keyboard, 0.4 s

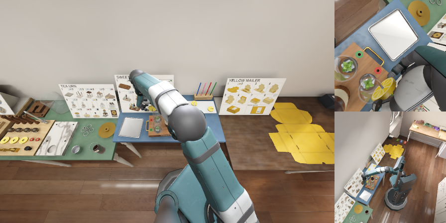R -105 594 405, 60 80 4, -80 60 -5, 31, tips 15 14 125, 15 78 126, 6 43 71. Base. Head 44 57. Camera 792, 0 84 54, 100 0 0

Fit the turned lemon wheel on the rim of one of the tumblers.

> d4 f11 w14 e28 x4
